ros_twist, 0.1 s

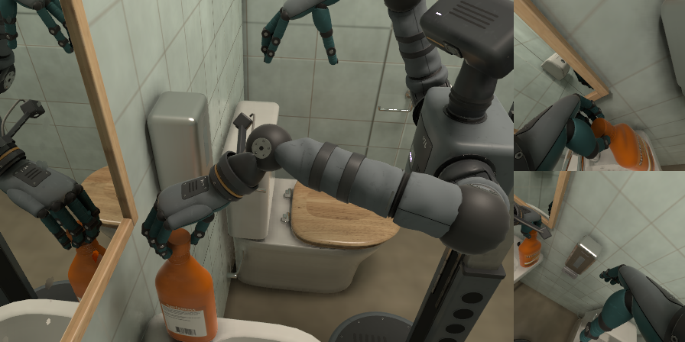R 382 32 1372, 0 0 -100, 100 0 0, 96, tips 15 -12 123, 21 106 124, 4 106 125, -13 107 122, -28 104 102. L 549 330 1195, 18 5 -98, -95 -26 -19, 31, tips 16 -24 124, 22 -70 126, 4 -71 126, -12 -63 122, -28 -66 109. Camera 373 754 1696, 9 -77 -64, -99 -12 0

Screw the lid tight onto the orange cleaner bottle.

right_twist: {linear: {x: 0.000, y: 0.000, z: 0.000}, angular: {x: 0.00, y: 0.00, z: 0.00}}
right_gripper: {position: 0.096}
right_thumb: {thumb_x: 0.000, thumb_y: 0.000, thumb_z: 0.000}
right_index: {index_x: 0.000, index_y: 0.000, index_z: 0.000}
right_middle: {middle_x: 0.000, middle_y: 0.000, middle_z: 0.000}
right_ring: {ring_x: 0.000, ring_y: 0.000, ring_z: 0.000}
right_little: {little_x: 0.000, little_y: 0.000, little_z: 0.000}
left_twist: {linear: {x: 0.010, y: 0.004, z: -0.005}, angular: {x: -0.14, y: 0.34, z: 0.01}}
left_gripper: {position: 0.016}
left_thumb: {thumb_x: 0.000, thumb_y: 0.000, thumb_z: 0.000}
left_index: {index_x: 0.000, index_y: 0.000, index_z: 0.000}
left_middle: {middle_x: 0.000, middle_y: 0.000, middle_z: 0.000}
left_ring: {ring_x: 0.000, ring_y: 0.000, ring_z: 0.000}
left_little: {little_x: 0.000, little_y: 0.000, little_z: 0.000}
